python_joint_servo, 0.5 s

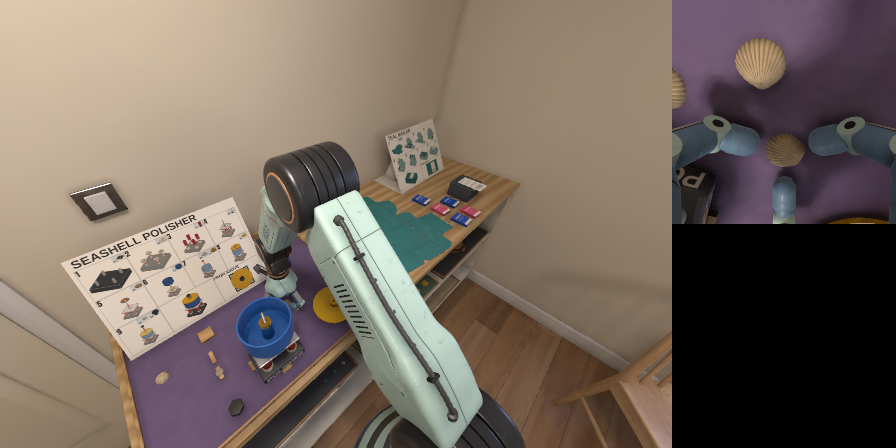R joints 3 40 104 1 31 96, 485 -24 863, -1 0 -100, -17 -99 0, 40, tips 0 -28 132, 24 14 133, -24 14 133. Torso joints 308. Base. Camera 35 154 1571, 58 -50 -64, -65 -76 0
arm.servo_j([0.048, 0.696, 1.818, 0.013, 0.543, 1.681])
arm.gripper.move(0.040)
arm.move_thumb(0.000, -0.028, 0.132)
arm.move_index(0.024, 0.014, 0.133)
arm.move_middle(-0.024, 0.014, 0.133)
torso.move(0.308)
base.move(0.000, 0.000, 0.000)

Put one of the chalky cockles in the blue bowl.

arm.servo_j([0.049, 0.713, 1.813, 0.013, 0.527, 1.679])
arm.gripper.move(0.031)
arm.move_thumb(0.000, -0.023, 0.133)
arm.move_index(0.020, 0.012, 0.133)
arm.move_middle(-0.021, 0.012, 0.133)
